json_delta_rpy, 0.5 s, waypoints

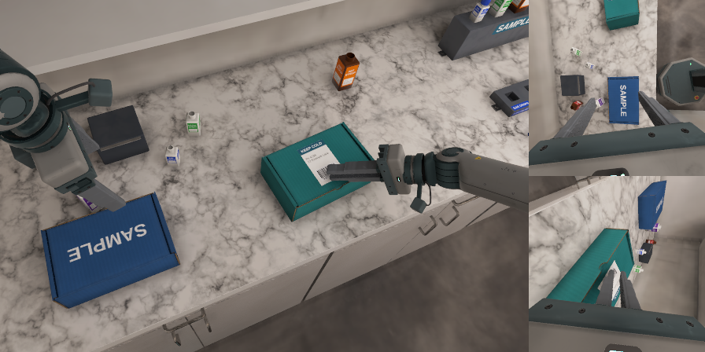R 536 -590 100, 67 54 -50, 40 31 86, 14. L 655 -139 338, 12 -18 -98, -99 8 -14, 100. Base. Camera 267 -146 872, 39 -33 -86, -58 -82 5

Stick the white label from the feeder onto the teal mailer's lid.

{"right": {"position": {"x": -20.0, "y": 2.1, "z": 58.7}, "rotation": {"roll": 0.0, "pitch": -0.1, "yaw": 0.0}}, "left": {"position": {"x": -0.4, "y": -0.3, "z": 0.1}}, "base": {"forward": 0.0, "left": -0.2, "turn_left": 0.0}}
